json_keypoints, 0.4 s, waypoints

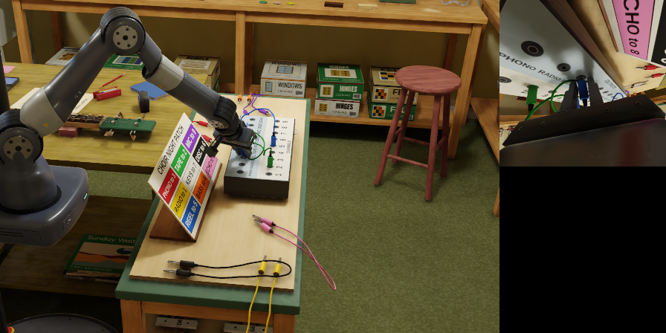R 574 330 95, 21 55 -81, -94 34 -2, 21. Base. Camera 772 -1329 998, -9 86 -49, 99 12 2
{"arm": {"points": [548.5, 264.1, 191.7, 593.5, 323.6, 95.4, 554.9, 337.4, 94.7]}, "base": [0.0, 0.0, 0.000]}

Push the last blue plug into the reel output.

{"arm": {"points": [553.6, 276.7, 189.8, 598.0, 336.2, 93.3, 559.4, 350.0, 92.8]}, "base": [0.0, 0.1, 0.000]}
